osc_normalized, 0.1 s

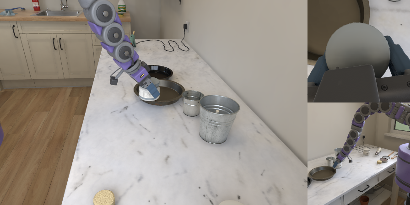R 605 322 90, 51 25 -82, 44 -90 0, 82. Base. Camera 561 -482 487, 7 87 -49, 100 -6 3

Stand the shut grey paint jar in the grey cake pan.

[0.050, 0.124, -0.010, 0.001, -0.013, 0.043, -0.61, 0.000, 0.000, 0.000]
